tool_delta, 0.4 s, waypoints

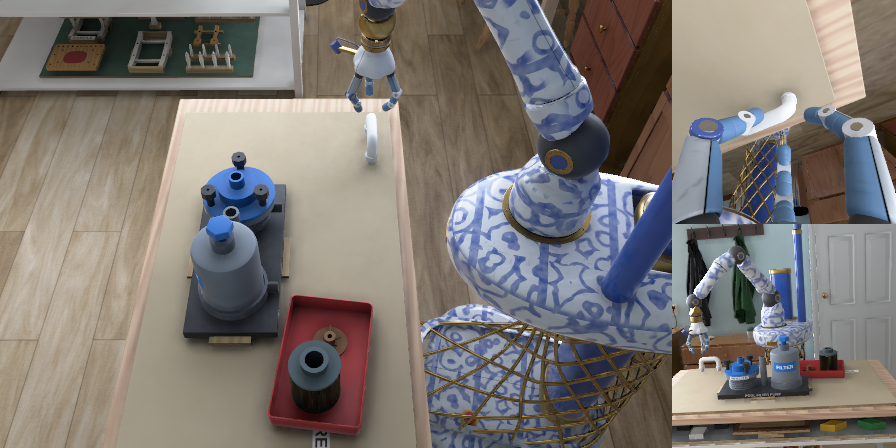R 81 947 1104, -1 100 0, 82 1 57, 53, tips 0 -34 147, 30 17 146, -30 17 147. Base. Camera 1874, 0 78 62, 100 0 0

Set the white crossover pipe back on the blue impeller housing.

R503509505500500511499t500500500i500500500m500501500
